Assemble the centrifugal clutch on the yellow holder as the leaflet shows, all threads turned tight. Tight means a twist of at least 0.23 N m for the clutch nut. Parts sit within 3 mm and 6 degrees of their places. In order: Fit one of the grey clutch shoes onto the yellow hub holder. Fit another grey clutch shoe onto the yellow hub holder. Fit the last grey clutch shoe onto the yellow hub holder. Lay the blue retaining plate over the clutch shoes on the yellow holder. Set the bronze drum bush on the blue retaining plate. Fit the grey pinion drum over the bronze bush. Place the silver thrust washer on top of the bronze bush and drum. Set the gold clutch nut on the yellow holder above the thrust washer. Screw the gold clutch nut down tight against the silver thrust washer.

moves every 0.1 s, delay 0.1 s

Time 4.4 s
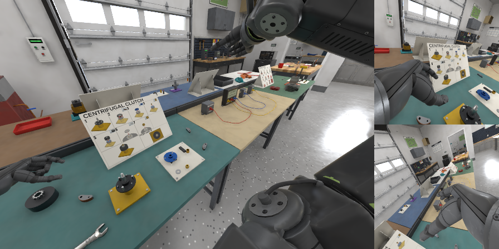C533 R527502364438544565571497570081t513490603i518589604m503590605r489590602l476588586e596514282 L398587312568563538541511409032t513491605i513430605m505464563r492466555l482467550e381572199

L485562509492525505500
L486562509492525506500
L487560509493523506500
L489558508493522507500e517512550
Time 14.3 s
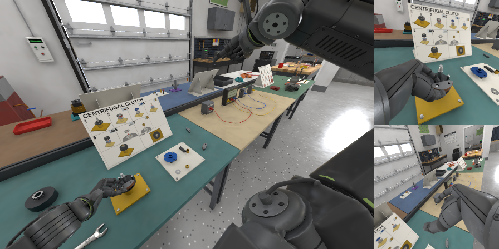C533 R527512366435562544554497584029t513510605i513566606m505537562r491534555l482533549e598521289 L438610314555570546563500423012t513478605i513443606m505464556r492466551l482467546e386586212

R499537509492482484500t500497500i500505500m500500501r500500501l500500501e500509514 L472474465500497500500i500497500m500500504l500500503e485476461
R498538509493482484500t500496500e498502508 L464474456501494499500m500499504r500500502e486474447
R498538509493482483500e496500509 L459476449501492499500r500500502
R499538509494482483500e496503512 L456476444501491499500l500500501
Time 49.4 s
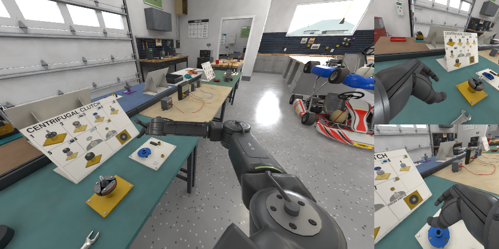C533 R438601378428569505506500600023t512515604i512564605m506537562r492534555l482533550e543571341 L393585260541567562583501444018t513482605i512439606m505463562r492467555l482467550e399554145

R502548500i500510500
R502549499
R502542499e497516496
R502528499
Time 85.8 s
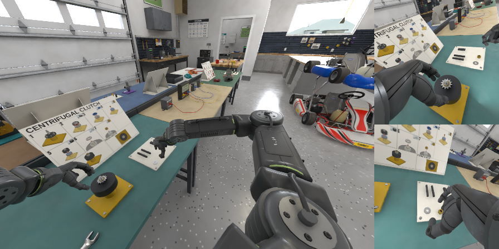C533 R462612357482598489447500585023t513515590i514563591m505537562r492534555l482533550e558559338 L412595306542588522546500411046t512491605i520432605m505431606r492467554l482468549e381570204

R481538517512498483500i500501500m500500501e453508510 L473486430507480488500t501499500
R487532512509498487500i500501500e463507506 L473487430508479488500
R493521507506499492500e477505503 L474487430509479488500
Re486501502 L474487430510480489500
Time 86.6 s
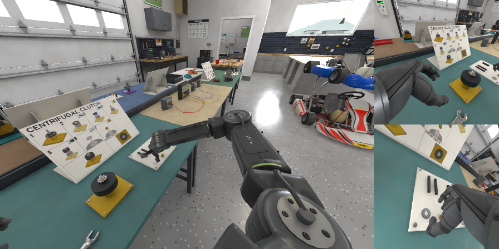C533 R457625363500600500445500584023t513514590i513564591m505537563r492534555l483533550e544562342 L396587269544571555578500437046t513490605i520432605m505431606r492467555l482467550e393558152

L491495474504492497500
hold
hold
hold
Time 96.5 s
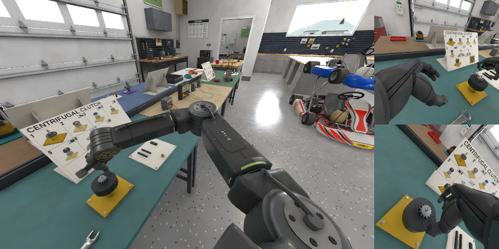C533 R421598325500600500411500545023t513514591i514564592m505537559r491535551l482534547e516549339 L393585261541567562583500444046t513490605i520432605m505431606r492467555l482467550e399554145

R518490518r500500502
Rm500500501
Rr500500502l500500501
hold
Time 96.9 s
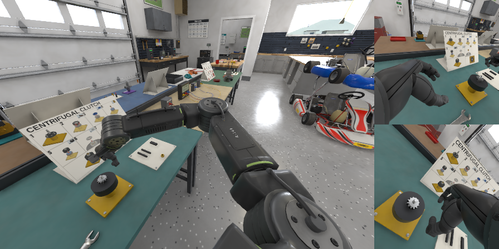C533 R426595330500600499411500545023t513515591i513564591m505537562r491535554l482533549e520549340 L393585261541567562583500444046t513490605i520432605m505431606r492467555l482467550e399554145

Rr500500501
Rr500499501
hold
Rt500499503i499503504
Rt501492510i499510511
Rt500483513i499519512
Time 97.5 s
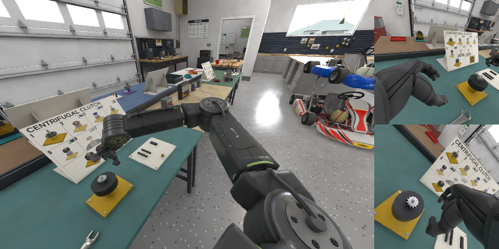C533 R426595330500600499411500545028t514512595i512569597m505537562r491534556l482533550e520549340 L393585261541567562583500444046t513490605i520432605m505431606r492467555l482467550e399554145

Rt501479509i500520507
Rt500484503
Rt499492500
Rt499496499i501501500
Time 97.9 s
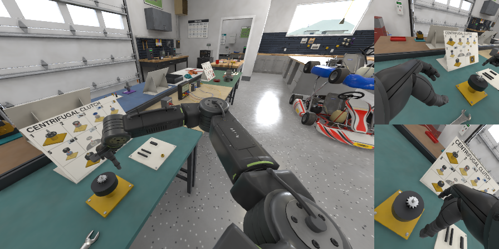C533 R426595330500600499411500545061t513489603i513589604m505537562r491534556l482533550e520549340 L393585261541567562583500444046t513490605i520432605m505431606r492467555l482467550e399554145

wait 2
R509500508500499500500t500502501i500498501
R517502518500498500500t500508501i500492501
R529508530500496500500t500511501i500489501
R537514540500495500500t499512500i499489500e540508505
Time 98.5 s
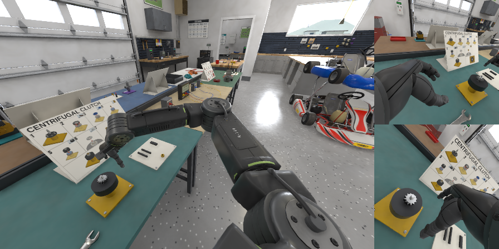C533 R431596336500600499410500543047t513499604i513579605m505537562r491534556l482533550e525550341 L393585261541567562583500444046t513490605i520432605m505431606r492467555l482467550e399554145

R543521546501495500500t499512500i499488500
R546524550501495500500t500506500i500494500
R547527550501494500500t500506500i500494500
R548527551500494500500t500506500r500500499
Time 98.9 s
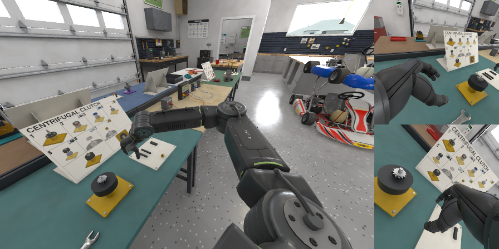C533 R443603349500600500407500538034t513507604i512570605m505537562r491534556l482533550e540554342 L393585261541567562583500444046t513490605i520432605m505431606r492467555l482467550e399554145

R547527550500495500500t500501500r501500500
R545527548500495500500t500501500i500497500r500501500
R541527544500495500500i501500500r500500501
R536527539501496500500i500501500e519508496
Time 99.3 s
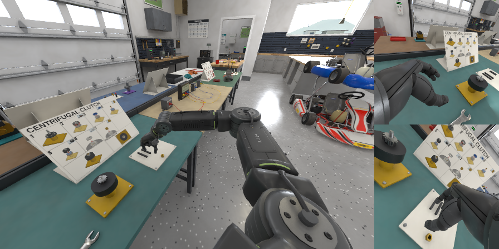C533 R458613366500600499405500532029t513510604i513567605m505537562r492534556l482533550e551559340 L393585261541567562583500444046t513490605i520432605m505431606r492467555l482467550e398554145

R529526530501497500500i500501500
R521525522501497500500
R513517513
Rr500500499
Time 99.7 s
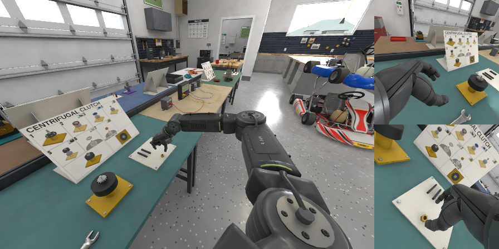C533 R465620373500600500404500529029t513510604i513568605m505537562r492534556l482533550e554561340 L393585261541567562583500444046t513490605i520432605m505431606r492467555l482467550e398554145

hold
R501501500
hold
hold
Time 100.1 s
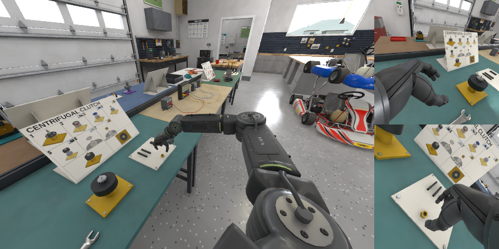C533 R465620374500600500404500528029t513510604i513568605m505537562r492534555l482533550e554561340 L393585261541567562583500444046t513490605i520432605m505431606r492467555l482467550e398554145

hold
hold
R500499498
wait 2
R500499499
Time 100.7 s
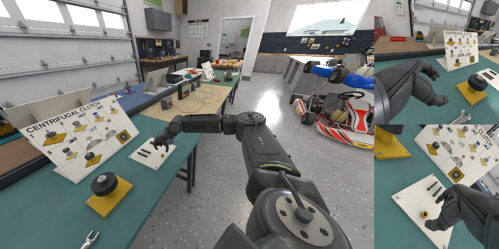C533 R465620373500600500404500528029t513510604i513568605m505537562r492534555l482533550e554561340 L393585261541567562583500444046t513490605i520432605m505431606r492467555l482467550e398554145

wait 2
R501508499t500505500i500495500
R501516499
R501522499t500505500i500495500
R501523499500501500500t500504500i500495500
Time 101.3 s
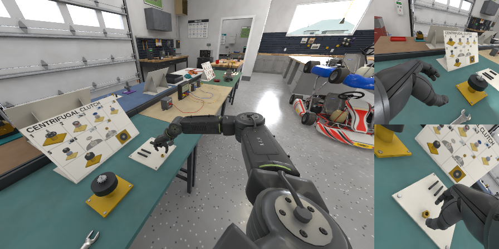C533 R465624373500600500404500529023t513515604i513563605m505537562r492534555l482533550e554563340 L393585261541567562583500444046t513490605i520432605m505431606r492467555l482467550e398554145

R501519499t500504500i500495500
R501514499t500504500i500495500
R500509500t500504500i500495500
R500505500t500504500i500495500
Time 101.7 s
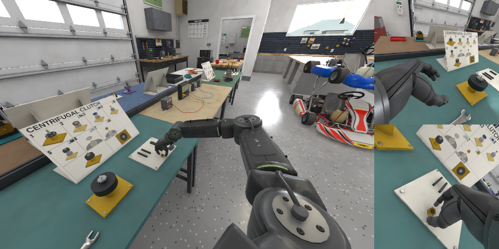C533 R465630373500600500404500529015t513519605i513557605m505537562r492534555l482533550e553565340 L393585261541567562583500444046t513490605i520432605m505431606r492467555l482467550e398554145

Rt500504500i500495500
Rt500504500i500495500
R501500499t500504500i501495500
Rt500504500i501495500
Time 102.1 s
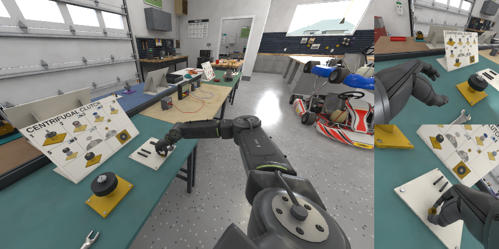C533 R465630373500600500404500529008t513524605i513551606m505537562r492534555l482533550e553565340 L393585261541567562583500444046t513490605i520432605m505431606r492467555l482467550e398554145

Rt500501500i500499500
Rt500507498i501493498m500500499l500500499
Rt501514495i502486494m500500497r500500498l501500498
Rt502518494i503482493
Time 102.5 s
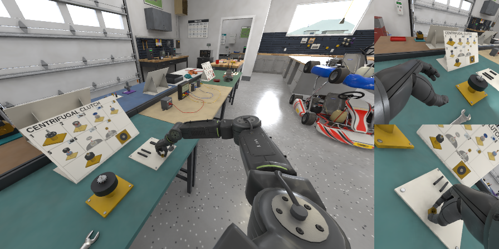C533 R465630373500600500404500529006t513525604i513550605m505537561r492534555l482533549e553565340 L393585261541567562583500444046t513490605i520432605m505431606r492467555l482467550e398554145

Rm500500497r500500497l501500498
Rt502518494m500500497l501500498
Rr500500498l501499498
hold
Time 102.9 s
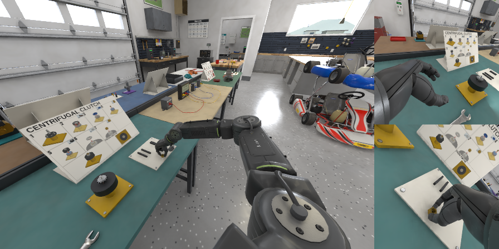C533 R465630373500600500404500529005t513526604i514550605m505537557r492533551l483532546e553565340 L393585261541567562583500444046t513490605i520432605m505431606r492467555l482467550e398554145

hold
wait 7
R498488496500497500500
R493477490500493500500
R482467479500488500500
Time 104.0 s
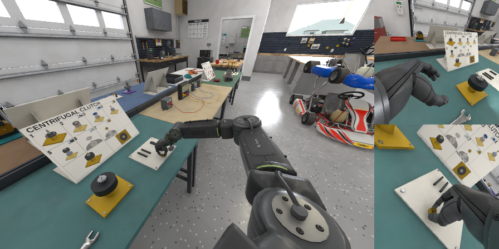C533 R463627372500600500403500526005t513526604i514550605m505537557r492533551l483532546e553564340 L393585261541567562583500444046t513490605i520432605m505431606r492467555l482467550e398554145

R472464467500483500500
R463465456500479500500e477489505
R458466451500477500500e469488506
R455468447500476500500e464489505
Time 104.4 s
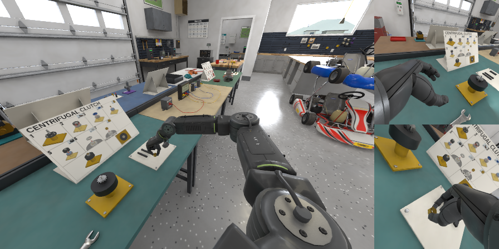C533 R452616359500600501400500504005t513526604i514550605m505537557r492533551l483532546e547561341 L393585261541567562583500444046t513490605i520432605m505431606r492467555l482467550e398553145

R454468447500476500500e460491504
R454468446500476500500e457489503
R454469446499477500500
R454468446499477500500
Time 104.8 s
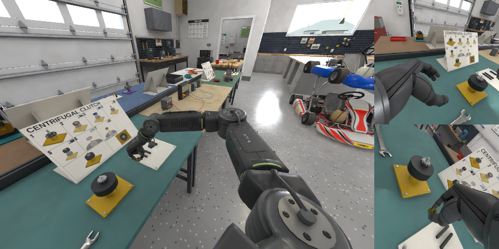C533 R439608345500600501402501482005t513526604i514550605m505537557r492533551l483532546e535558342 L393585261541567562583500444046t513490605i520432605m505431606r492467555l482467550e399554145

R454469446500476500500
R456471447500476501500
R459475450500477501500
R467486460500481501500e456496489
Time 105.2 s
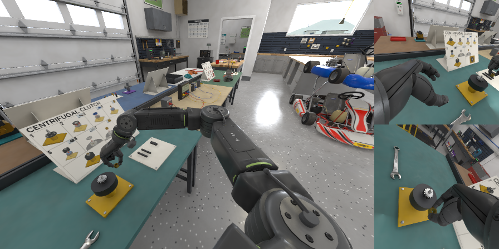C533 R425598329500600501410501457005t513526604i514550605m505537557r492533551l483532546e519556340 L393585261541567562583500444046t513490605i520432605m505431606r492467555l482467550e399554145

R477498471500485500500
R487503483
R495503492499495501500
hold
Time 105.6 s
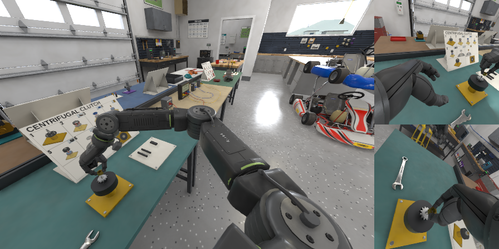C533 R418598321500600500416500446005t513526604i514550605m505537557r492533551l483532546e511555338 L393584261541567562583500444046t513490605i520432605m505431606r492467555l482467550e399554145

hold
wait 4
R502500500
R502500501
hold
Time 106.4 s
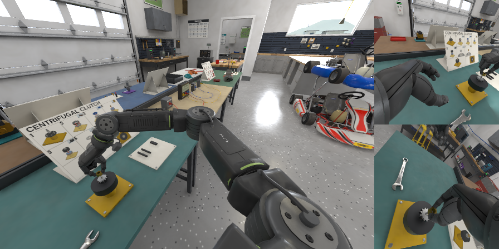C533 R418598321500600500416500445005t513526604i514550605m505537557r492533551l483532546e511555338 L393584261541567562583500444046t513490605i520432605m505431606r492467555l482467550e399554145

hold
R502499500
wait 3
Re498492500
Re498484499 Le499499501
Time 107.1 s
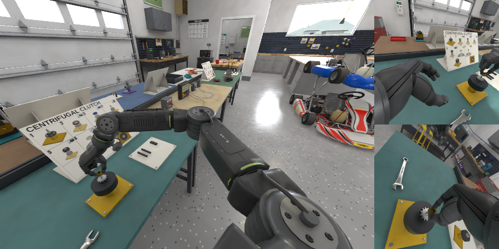C533 R419598321500600500416500445005t513526604i514550605m505537557r492533551l483532546e511556338 L393584261541567562583500444046t513490605i520432605m505431606r492467555l482467550e399554145

Re497476498
hold
hold
hold
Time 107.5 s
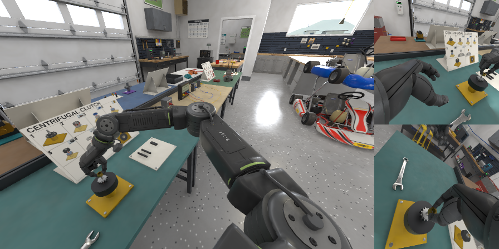C533 R418599321500600500416500445005t513526604i514550605m505537557r492533551l483532546e511550338 L393585261541567562583500444046t513490605i520432605m505431606r492467555l482467550e399554145

hold
hold
R500502500500500501500
R500504500499500502500
R500506500
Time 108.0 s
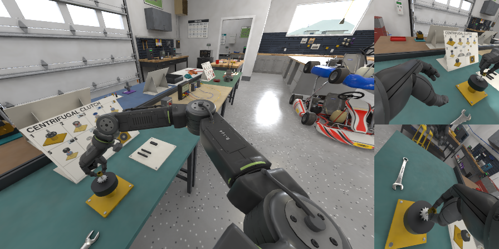C533 R418599321499600500416499445005t513526604i514550605m505537557r492533551l483532546e511550338 L393585261541567562583500444046t513490605i520432605m505431606r492467555l482467550e399554145

R501506500499500502500
R501506499
R501506499
R501506500
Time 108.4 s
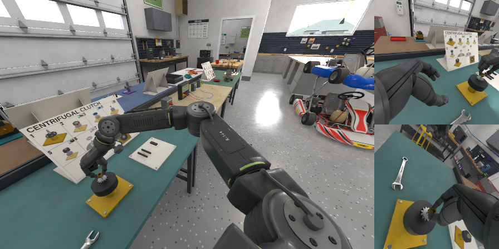C533 R418601321498600499416497445005t513526604i514550605m505537557r492533551l483532546e511552338 L393585261541567562583500444046t513490605i520432605m505431606r492467555l482467550e399554145

R501505500
hold
hold
R502501500
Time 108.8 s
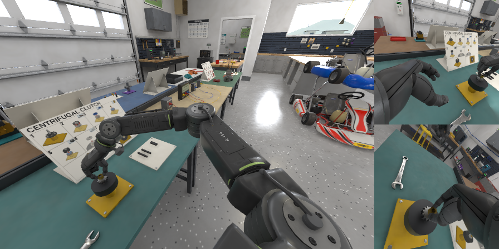C533 R418602321497600499416497445005t513526604i514550605m505537557r492533551l483532546e511553338 L393585261541567562583500444046t513490605i520432605m505431606r492467555l482467550e399554145

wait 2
R501501500500504500500
R501501500500509500500
R501501500500517500500
R501500501500524500500e507479500
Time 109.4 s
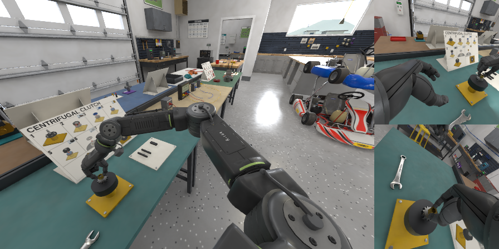C533 R418602321497600499412497452005t513526604i514550605m505537557r492533551l483532546e512551338 L393585261541567562583500444046t513490605i520432605m505431606r492467555l482467550e399554145

R501501501500533500500
R502501501500540500500
R502501501499544501500
R502501500499546501500
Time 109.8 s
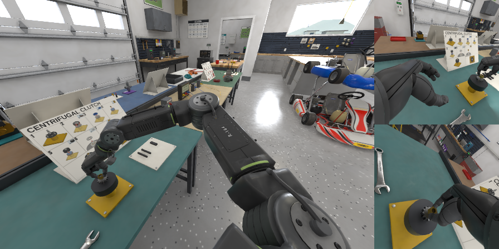C533 R418603322498600500400498495005t513526604i514550605m505537557r492533551l483532546e513541337 L393585261541567562583500444046t513490605i520432605m505431606r492467555l482467550e399554145

R502501501500547501500
R502500501500548501500
R502500501501548501500e478487487
R502501501501548501500
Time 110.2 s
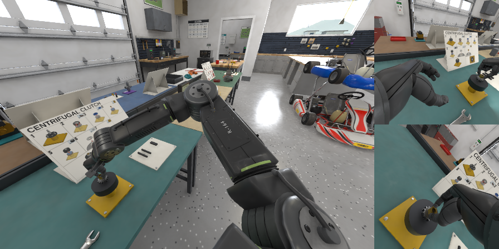C533 R418603322498600501408498538005t512526604i514550605m505537557r492533551l483532546e509534334 L393585261541567562583500444046t513490605i520432605m505431606r492467555l482467550e399554145

R502501501501548501500
R502501500501548500500e467496482
R502501500501548500500
R502501500501545500500e465493476
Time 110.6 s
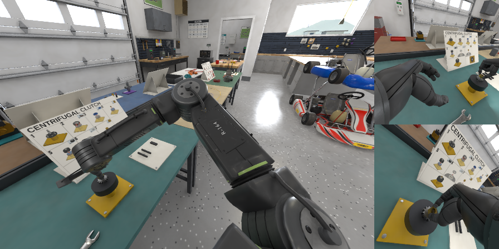C533 R418603322498600502438498579005t513526604i514550605m505537557r492533551l483532546e500532329 L393585261541567562583500444046t513490605i520432605m505431606r492467555l482467550e399554146

R502501500501534500500
hold
hold
hold
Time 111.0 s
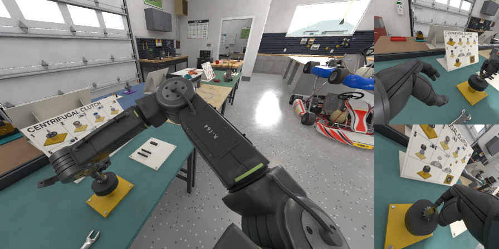C533 R418603322499600503463497593005t512526604i514550605m505537557r492533551l483532546e494531325 L393585261541567562583500444046t513490605i520432605m505431606r492467555l482467550e399554146

hold
hold
R502499501500496500500t502513496i502487495l499500500
R502498501500490500500t501505499i501496499l499500500
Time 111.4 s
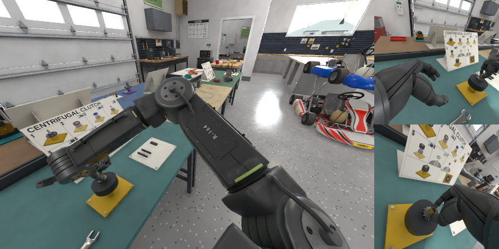C533 R418603322499600503463497593005t513526604i514550605m505537557r492533551l483532546e494530324 L393585261541567562583500444046t513490605i520432605m505431606r492467555l482467550e399554146

R502496501499478499500t500499500i500501500l501500500e516497509
R501494500499464499500l501500500e526497515
R502494500498449499500t499499500i499502500e536500521
R502494499498437499500t499499500i499502500e540505523
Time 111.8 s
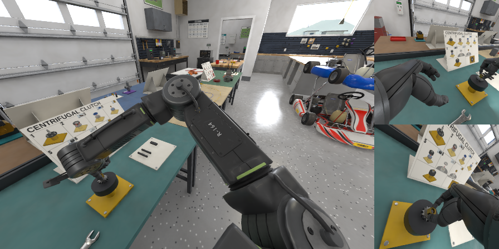C533 R419602322500600501436499577009t513523605i514552606m505537557r492533551l483532546e501530328 L393585261541567562583500444046t513490605i520432605m505431606r492467555l482467550e399554145

R502495499499432499500t499497500i499504500e539510522
R502496499499430500500i500503499
R500496500499431501500t500499500
R500497501499432502500
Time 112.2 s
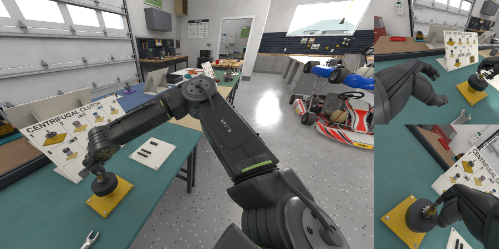C533 R419601321503600500401503514013t512521605i514556605m505537557r492533551l483532546e511534334 L393585261541567562583500444046t513490605i520432605m505431606r492467555l482467550e399554145

R499498502499432502500i500501500m500500501r500500501
R500500502499429502500m500500503r500500502l500500501
R500502500498427502500i499501500m500500504r500500503e469548495
R501505499497425502500m500500504l500501503
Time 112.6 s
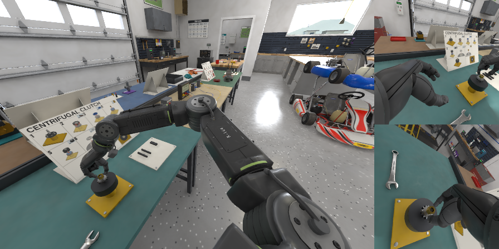C533 R418601322503600503418504443013t512521605i513557605m505537559r492533553l483532547e509549337 L393585261541567562583500445046t513490605i520432605m505431606r492467555l482467550e399554145

R501504497497438502500m500500502e456522481
R501503497497460502500r500500501l500501502
Rm500500501
Rr500500501l500500501
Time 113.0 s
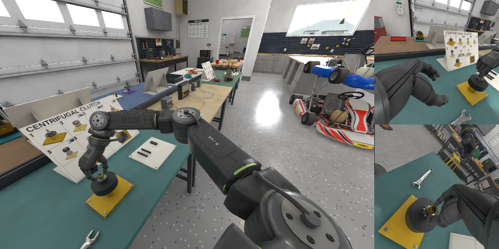C533 R418602322500600500458500409013t512521605i513558605m506537562r492533555l482533549e499555333 L393584261541567562583500444046t513490605i520432605m505431606r492467555l482467550e399554145

hold
R502499500500499500500
R501499500
hold
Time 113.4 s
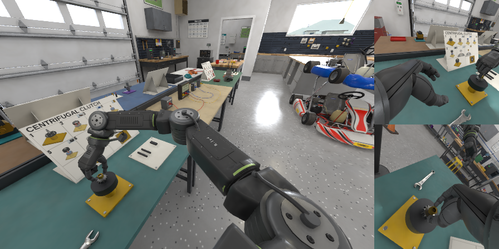C533 R418602322500600500460500408013t512521605i513558605m506537562r492533555l482532550e498555332 L393584261541567562583500444046t513490605i520432605m505431606r492467555l482467550e399554145

Rt500501500i500501500
R502500500500501500500t500505500i500496500
R502500500500503500500i500496500
R502500500500509500500t500504500i500496500
R501499500500516500500t500501500i500499500
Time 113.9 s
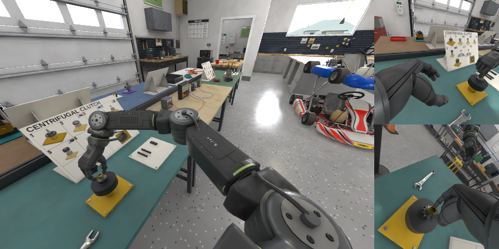C533 R418602322500600500458500409008t512525605i513555605m506537562r492533555l482532550e499555333 L393584261541567562583500444046t513490605i520432605m505431606r492467555l482467550e399554145

R502499500500527500500t501510497i501490497m500500499r500500499l500500499
R502499500500539500500t502521492i503480492m500500497r500500498l500500498e530486513
R502499500500552500500t503526488i504475488r500500497l501500498
R502499500500562501500t503524490i504477490m500500497l501500498
